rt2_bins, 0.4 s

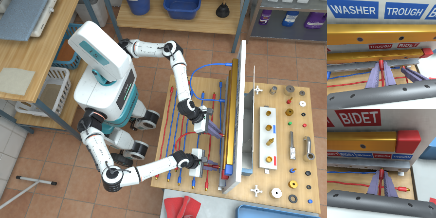R 668 -203 874, 61 23 -76, 15 -97 -17, 16. L 645 -68 984, 65 -3 -76, 15 -97 17, 16. Base. Camera 608 -512 2159, -20 38 -90, 95 31 -8

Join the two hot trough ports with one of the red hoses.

0 128 128 128 128 128 128 254 130 129 128 123 127 128 255 128 128 128
